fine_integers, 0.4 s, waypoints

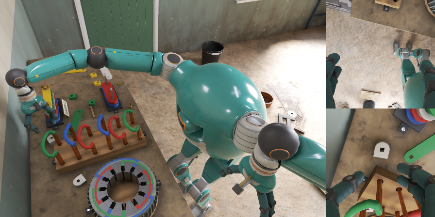R 660 -343 116, -5 13 -99, -93 -37 -1, 53, tips 0 -36 146, 12 34 146, -12 35 147. L 269 357 271, 0 0 -100, 0 -100 0, 126, tips 0 75 145, 12 -74 147, -12 -74 147. Base. Camera 611 446 846, -42 -58 -70, -83 56 3
66036,-34257,11641,-25280,17104,1748,5311,0,-3581,14560,1152,3419,14628,-1152,3460,14682,26882,35702,27094,-31416,-3,2,12610,0,7514,14545,1151,-7407,14654,-1152,-7407,14654,0,0,0

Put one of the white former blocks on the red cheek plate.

65983,-34619,4471,-22950,19897,1740,5342,0,-3606,14563,1152,3450,14630,-1151,3495,14687,26867,35693,27105,-31416,-3,1,12610,0,7514,14544,1151,-7407,14654,-1152,-7407,14654,-9,-22,0
